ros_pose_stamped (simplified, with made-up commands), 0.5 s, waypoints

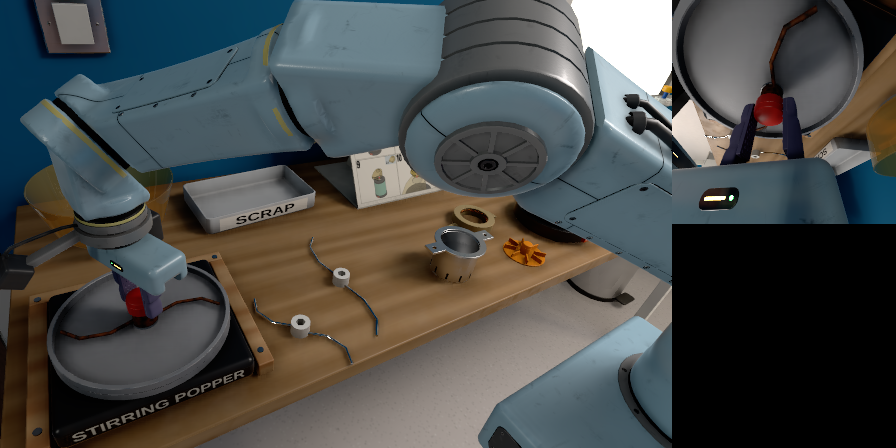R 467 534 83, 0 -1 -100, 88 47 0, 30. Camera 75 541 440, 67 -48 -57, -51 -85 11
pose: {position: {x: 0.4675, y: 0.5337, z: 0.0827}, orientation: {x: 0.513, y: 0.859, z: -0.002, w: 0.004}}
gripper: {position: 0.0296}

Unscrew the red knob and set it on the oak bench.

pose: {position: {x: 0.4517, y: 0.5416, z: 0.0828}, orientation: {x: -0.047, y: 0.999, z: -0.003, w: -0.001}}
gripper: {position: 0.0018}
